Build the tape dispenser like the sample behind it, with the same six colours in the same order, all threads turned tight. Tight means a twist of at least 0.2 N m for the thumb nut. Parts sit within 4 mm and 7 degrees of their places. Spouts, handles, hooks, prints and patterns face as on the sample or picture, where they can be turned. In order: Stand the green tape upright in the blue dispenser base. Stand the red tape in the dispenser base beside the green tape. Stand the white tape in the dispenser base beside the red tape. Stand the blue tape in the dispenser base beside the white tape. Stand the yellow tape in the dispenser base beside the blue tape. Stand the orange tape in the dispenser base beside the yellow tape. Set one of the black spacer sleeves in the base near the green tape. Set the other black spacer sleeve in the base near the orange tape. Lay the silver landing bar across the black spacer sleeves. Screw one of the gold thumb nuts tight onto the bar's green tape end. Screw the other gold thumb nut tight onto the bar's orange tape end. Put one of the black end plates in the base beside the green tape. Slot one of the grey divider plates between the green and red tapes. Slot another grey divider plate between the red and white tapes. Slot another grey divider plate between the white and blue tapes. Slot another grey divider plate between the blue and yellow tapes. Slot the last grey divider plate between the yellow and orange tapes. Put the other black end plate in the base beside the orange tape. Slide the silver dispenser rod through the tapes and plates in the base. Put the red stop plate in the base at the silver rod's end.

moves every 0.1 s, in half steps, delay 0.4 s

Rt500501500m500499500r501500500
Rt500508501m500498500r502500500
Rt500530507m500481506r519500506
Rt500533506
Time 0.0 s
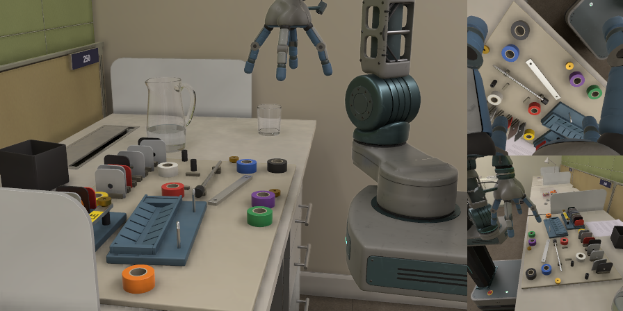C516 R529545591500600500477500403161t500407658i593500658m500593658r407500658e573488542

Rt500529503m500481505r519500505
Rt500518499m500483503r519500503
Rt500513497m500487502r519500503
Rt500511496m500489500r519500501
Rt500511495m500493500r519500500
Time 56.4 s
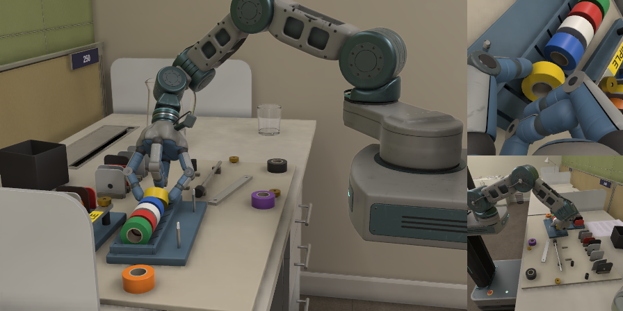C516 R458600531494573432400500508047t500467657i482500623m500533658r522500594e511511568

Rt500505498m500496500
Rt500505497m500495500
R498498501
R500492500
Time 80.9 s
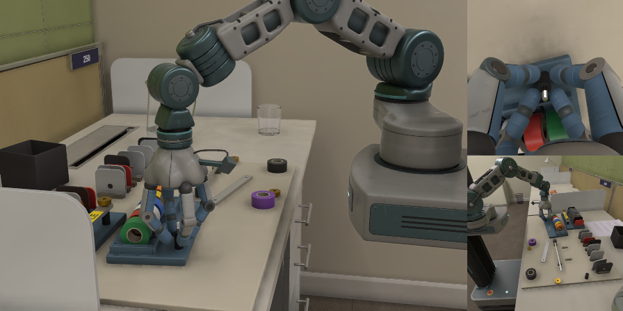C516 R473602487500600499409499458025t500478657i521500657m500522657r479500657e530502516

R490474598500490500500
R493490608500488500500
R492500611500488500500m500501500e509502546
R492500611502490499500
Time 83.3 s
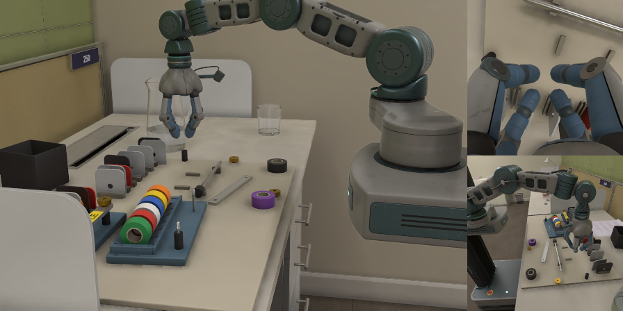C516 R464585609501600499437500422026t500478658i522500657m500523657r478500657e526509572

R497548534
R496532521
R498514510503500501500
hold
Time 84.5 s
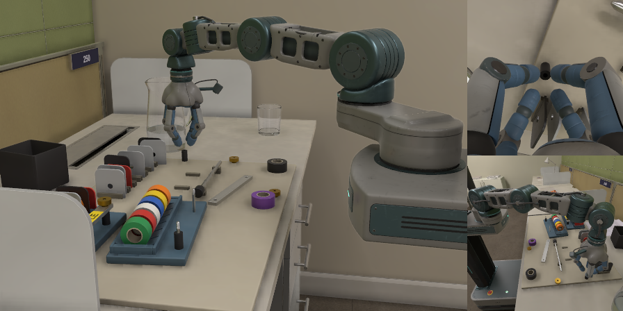C516 R463599632500600500443500418026t500478658i522500657m500523657r478500657e515527583

R500506500
hold
R500500500
hold
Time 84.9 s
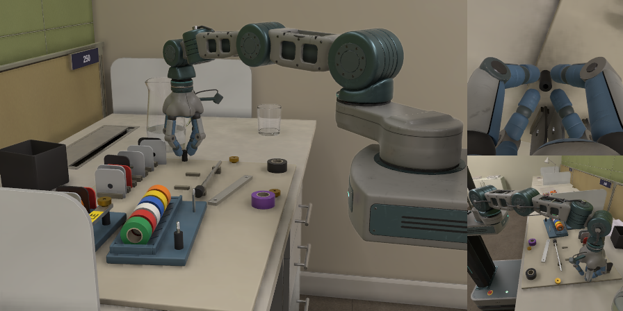C516 R462605632500600500443500418026t500478658i522500657m500523657r478500657e514530583

Rt500505500i495500500m500496500r504500500
hold
Rt500505500i495500500m500496500r504500500
Rt500504500i495500500m500496500r504500500
Rt500503500m500496500r504500500
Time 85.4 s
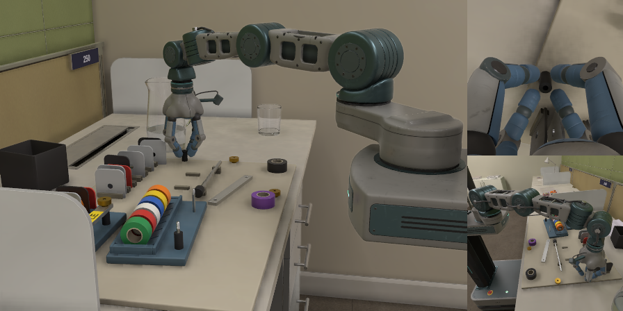C516 R463606632500600500443500418026t500478658i522500657m500523657r478500657e514530583

Rm500496500r504500500
Rt500504498i494500497m500495497r506500497
Rt500509495i487500493m500488493r512500493
Rt500510494i484500491m500485491r514500491
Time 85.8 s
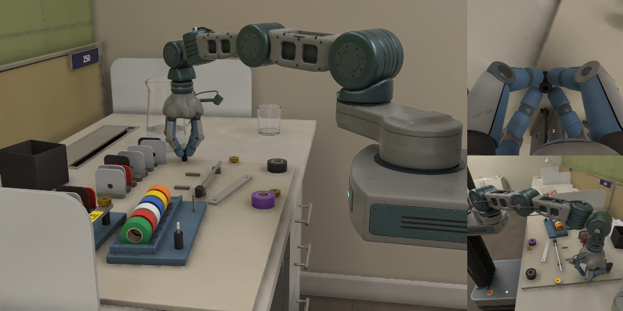C516 R463606632500600500443500418015t500484658i516500658m500518657r483500657e514530583

Rt500510495r514500492
Rt500510495i484500491m500485492r514500492
hold
hold
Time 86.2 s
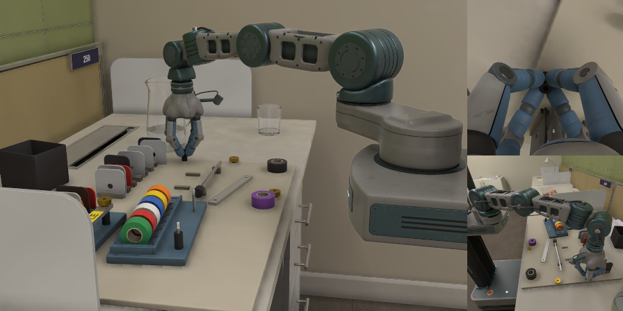C516 R463606632500600500443500418011t500486657i514500657m500516656r485500657e514530583

R501462488e513480499
R503428472e525444491
R509436441e532416479
R514470411e543416464
R515488395e542428456
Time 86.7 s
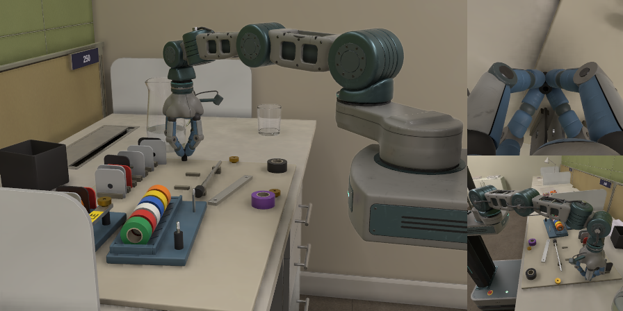C516 R463606632500600500443500418010t500487657i514500657m500515656r485500656e514530583

R517490394
R513492394
R513492394
R513490396
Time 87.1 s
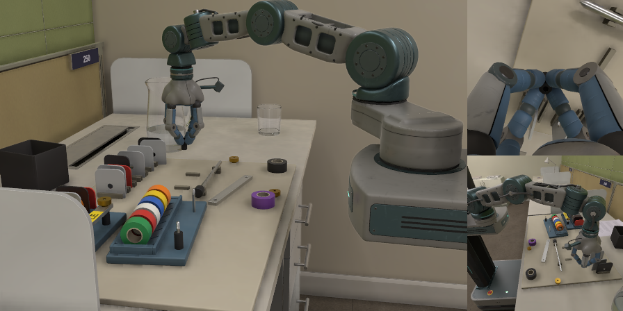C516 R464595621500600501443501418010t500487657i514500657m500515656r485500656e521516579

R515490395
R514492396e522470451
R513492396e520474452
R515492395e519478453
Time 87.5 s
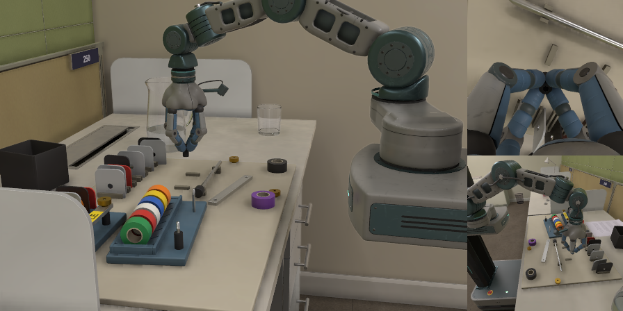C516 R467593599500600501443501418010t500487657i514500657m500515656r485500656e528504568

R515492395e519476453
R515492395e519478453
R513492396
R513492396
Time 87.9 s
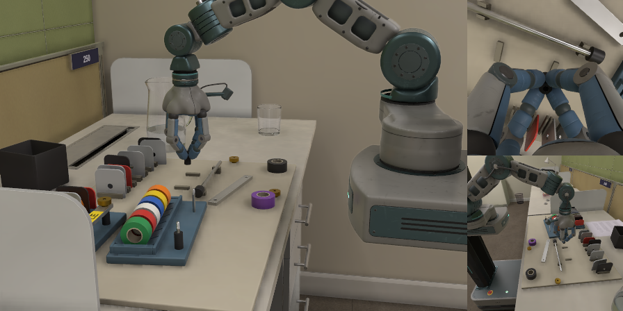C516 R470591576500600501443501418010t500487657i514500657m500515656r485500656e534497557

R514492398
R512492407
R511492421
R508496444
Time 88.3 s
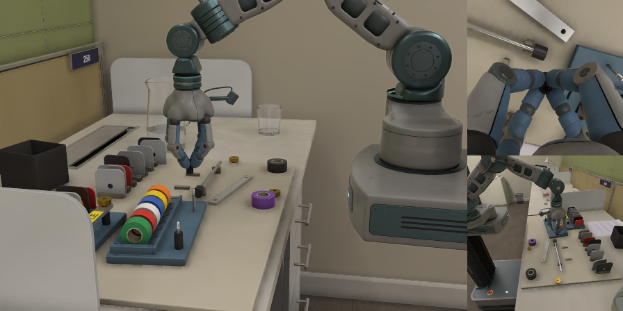C516 R473590554500600501443501418010t500487657i514500657m500515656r485500656e537492547

R504498465
R502498484
hold
hold
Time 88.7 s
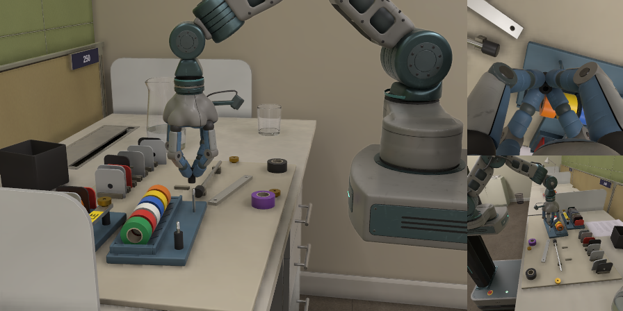C516 R476588534500600501443500418010t500487657i514500657m500515656r485500656e539488538

hold
hold
R500504500499500498500
R501508502498500496500
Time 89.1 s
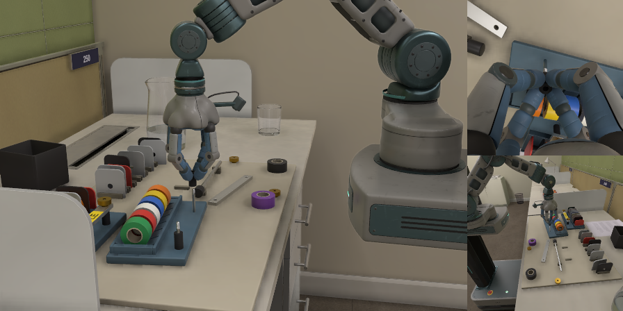C516 R477587530500600500443500418010t500487657i514500657m500515656r485500656e539487537

R499510503e496512502
R498508501
R502508499
R500510500i483500490m501485492
R500512500
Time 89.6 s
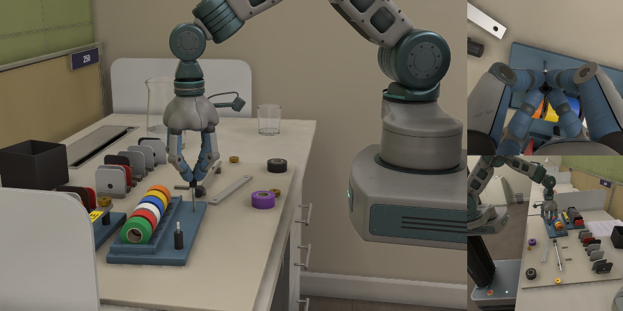C516 R477588530502600500443501418010t500487657i514500657m500515656r485500656e539488537

R500512500
R500512500
R500510500
R500510500
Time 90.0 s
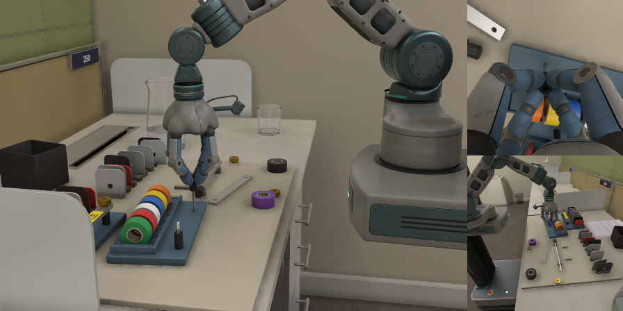C516 R477590530502600500443501418010t500487657i514500657m500515656r485500656e538489537

R500512500
R500510500
hold
hold
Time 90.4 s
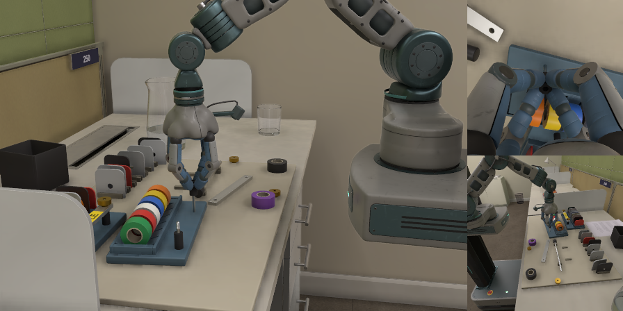C516 R477593530502600499443501418010t500487657i514500656m500515656r485500656e537490537

R500500500
hold
R500510500
R500528500
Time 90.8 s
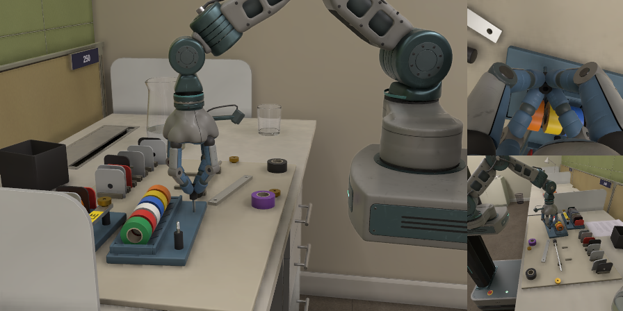C516 R477595530502600499443501418010t500487657i514500656m500515656r485500656e536491537

R500538500
R500532500
R500520500
hold
R500502500
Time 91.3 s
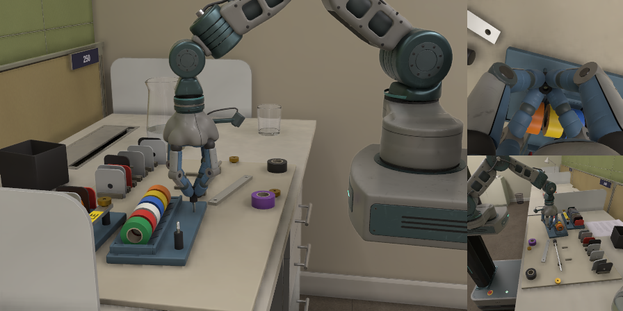C516 R477597530502600499443501418010t500487657i514500656m500515656r485500656e535492537

hold
hold
Rt500505497i491500495m501491496r508500496
Rt500501500i499500500m500499500r501500500
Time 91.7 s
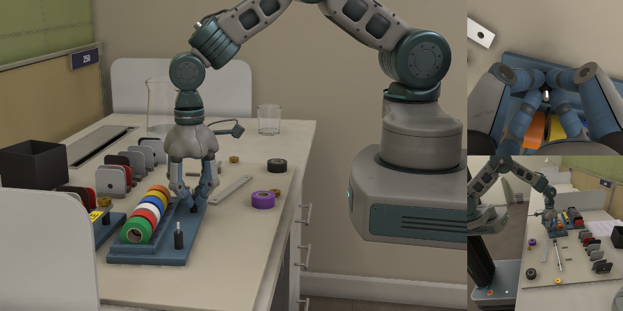C516 R477602530502600499443501418010t500487657i514500656m500515656r485500656e534494536

Rt500498500i502500500m500502500r498500500
Rt500496500i504500500m500504500r496500500
Rt500493500i506500500m500506500r494500500
Rt500493500i506500500m500506500r494500500
Rm500503501r497500501
hold
Rt500500501
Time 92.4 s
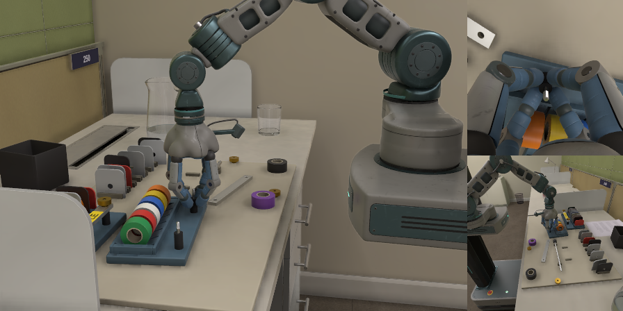C516 R477602530502600499443501418017t500483657i517500657m500519657r482500656e534494536

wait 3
R501460502t500498500i502500501m500501500r498500500
R502422505500502500500e530470504
R512412523500510500500
R522428545500520500500i501500500m500501500
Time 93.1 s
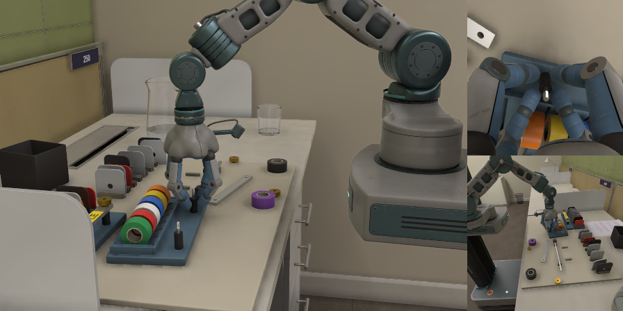C516 R477602530502600499443501418026t500478658i522500657m500523658r478500657e534494536

R530458568500528500500
R536486582500534500500
R538500588502538499500
R541502589502538499500
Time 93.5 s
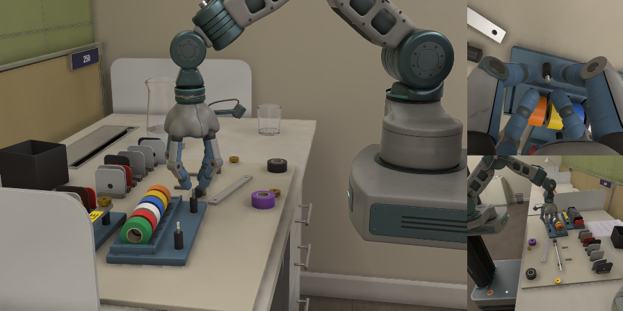C516 R478590532501600500441500419029t500476658i524500658m500523658r476500657e539489538

R541500589501538502500e535500530
R540502587501536502500e532506529
R534514573500530500500
R525526557500524500500
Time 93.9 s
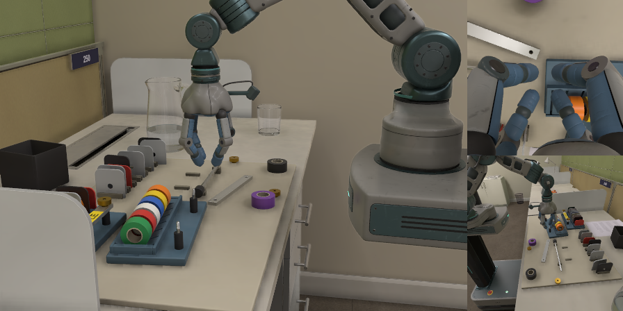C516 R485584548501600499424501436030t500476658i524500658m500524658r476500657e547485544

R517524538500516500500
R510516524502510499500
hold
R501502502
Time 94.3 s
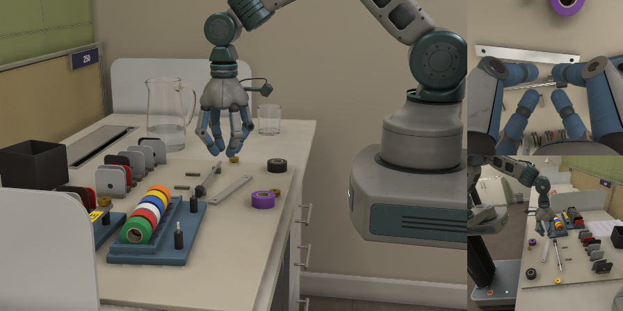C516 R493586566500600499410500457030t500476658i524500658m500524658r476500657e554485550

R500500500501500502500
hold
hold
R499530498
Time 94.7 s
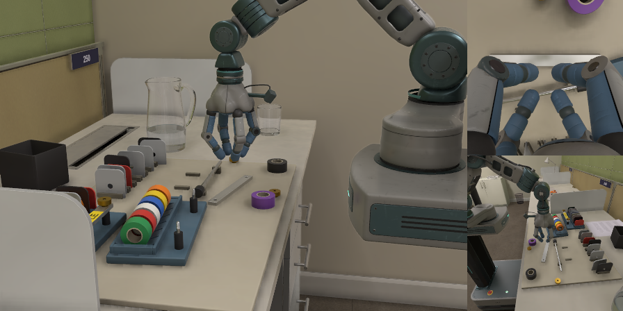C516 R496589571501600500406500465030t500476658i524500658m500524658r476500657e554486553

R499560498
R500572500
R500562500
R502548499
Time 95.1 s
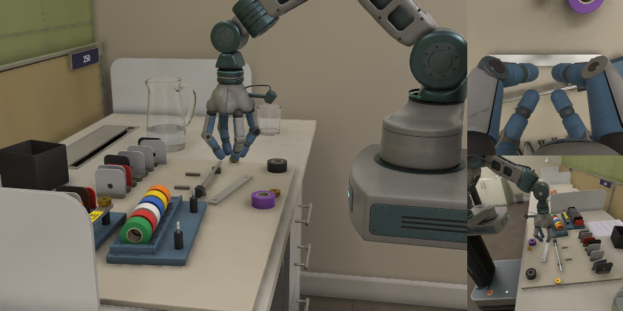C516 R496589571500600500406500465030t500476658i524500658m500524658r476500657e554486553

R500536500
R500522500
R500510500e502510499
R500502500
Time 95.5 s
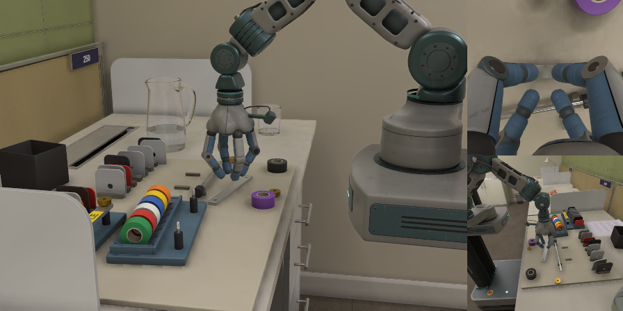C516 R496602571500600500406500465030t500476658i524500658m500524658r476500657e549492554

R500500500
hold
hold
Rt500506500i495500500m500495500r505500500
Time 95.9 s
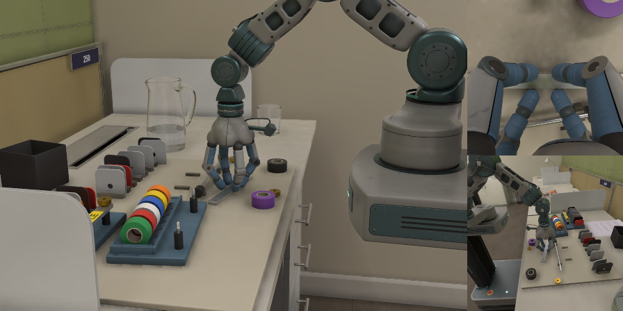C516 R496608571500600500406500465030t500476658i524500658m500524658r476500657e547495555

hold
Rt500506500i495500500m500495500r505500500
Rt500501500i495500500m500499500r501500500
Rt500505498i495500498m500494498r505500498
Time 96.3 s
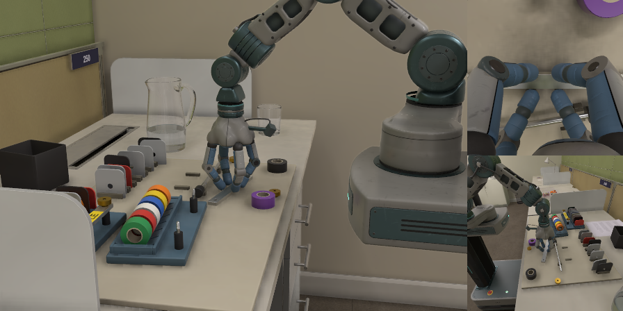C516 R496608571500600500406500465029t500476658i524500658m500524658r476500657e547495555

Rt500509495i488500494m500487494r512500494
Rt500513493i482500490m500481490r519500490
Rt500514493i481500490m500480490
Rm500480489
hold
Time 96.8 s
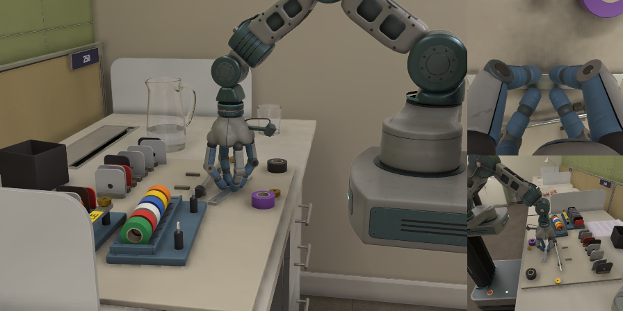C516 R495608571500600500406500465022t500480658i520500658m500521658r479500658e547495555

hold
R498458495
R495416485500498500500
R488406462500494500500
R480424439499490498500
R471456419499486498500
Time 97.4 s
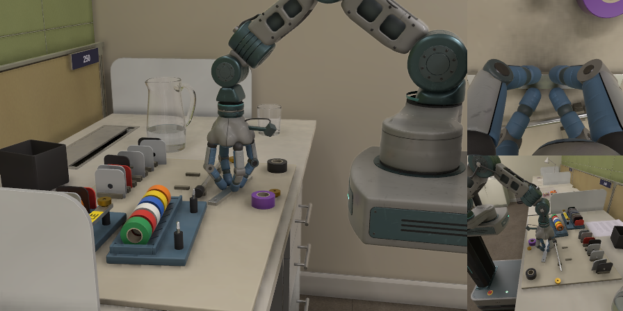C516 R496607571500600500406500465022t500480658i520500658m500521658r479500658e547495555

R467482405500486500500e485498461
R467498399500484500500
R467500399500484500500
R466500397500484500500
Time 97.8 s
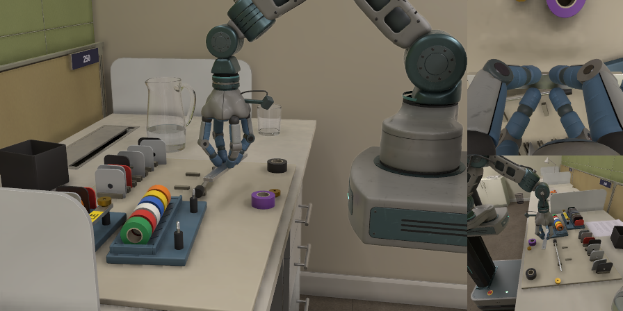C516 R492590562500600500408500460022t500480658i520500658m500521658r479500658e552486550

R466500397500484500500
R466500397498484501500e470514461
R468500401498484501500
R472500410500484500500
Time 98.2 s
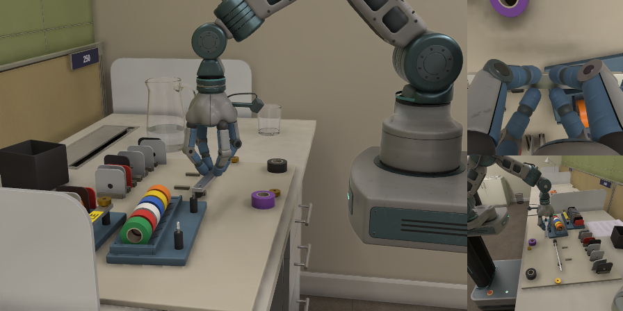C516 R485589541500600500413500450022t500480658i520500658m500521658r479500658e548486542

R475498422500486500500
R482500444
R490500467498496501500
R494500487
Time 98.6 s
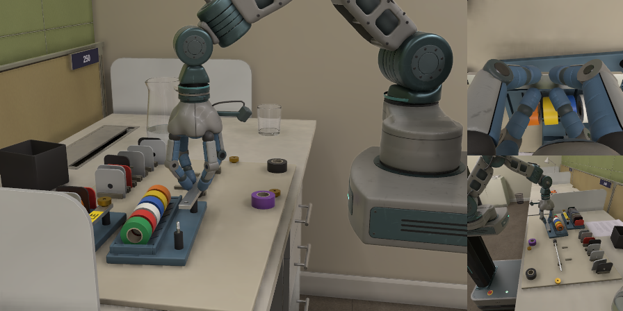C516 R479589519500600500420500440022t500480658i520500658m500521658r479500658e541488533

R498498496
R500498500
hold
hold
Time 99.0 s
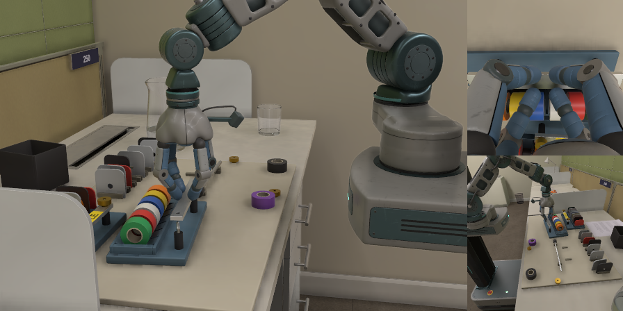C516 R475589509500600500423500436022t500480658i520500658m500521658r479500658e536490528

R500504500
R500508500
R500510500
R500508500
R500508500
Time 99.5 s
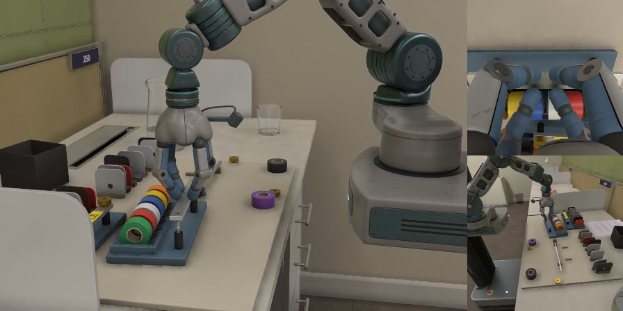C516 R475589509500600500423500436022t500480658i520500658m500521658r479500658e536490528

R500508500
R500510500
R500510500
R500512500
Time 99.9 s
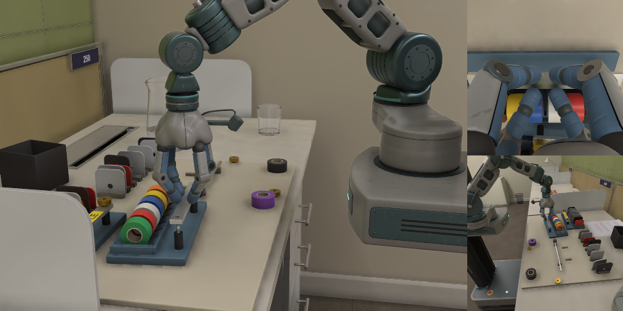C516 R475591508500600500423500436022t500480658i520500658m500521658r479500658e535490528

R501512502
R501512502
R500510500
R500510500
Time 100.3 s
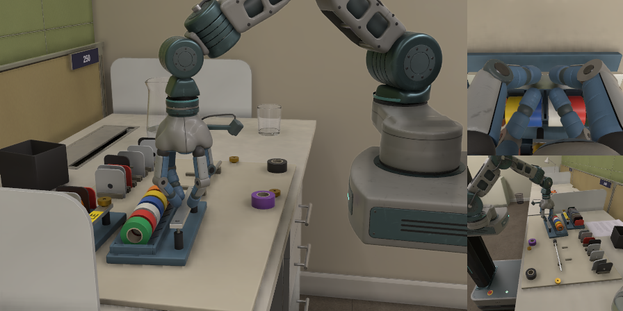C516 R475593508500600500423500436022t500480658i520500658m500521658r479500658e534491527

hold
hold
hold
Rt500513493i482500490m500481490
